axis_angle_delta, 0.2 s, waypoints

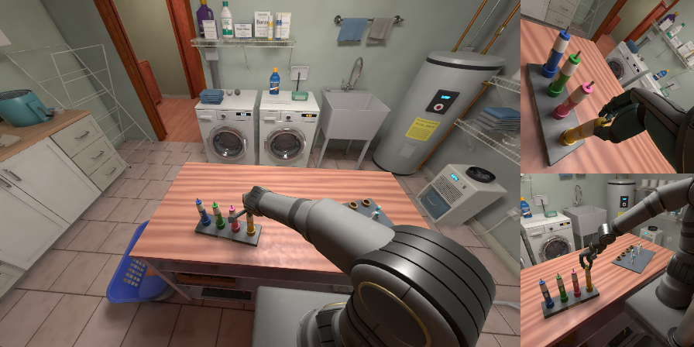R 389 241 183, 0 0 -100, 94 35 0, 16, tips 13 24 105, 20 51 106, 5 54 106. Base. Camera 21 167 724, 73 6 -68, 9 -100 0

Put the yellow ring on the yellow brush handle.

position: 0.0 0.0 0.0; rotation: -0.47 -0.39 -0.79 0.1; gripper: 0.1; thumb: 0.0 0.2 0.0; index: 0.0 -0.2 -0.1; middle: 0.0 -0.1 0.0
